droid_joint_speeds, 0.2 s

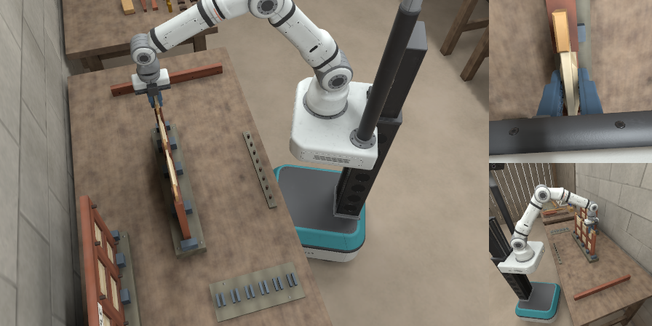R joints -20 33 83 0 64 -94, 621 206 285, 0 0 -100, -91 -41 0, 15. Torso joints 551. Base. Camera 177 1111 1334, 9 -56 -82, -99 -16 0

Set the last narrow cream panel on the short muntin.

[0.00, 0.01, 0.02, 0.00, -0.03, 0.00, 0.93, 0.000, 0.000, 0.000, 0.00]
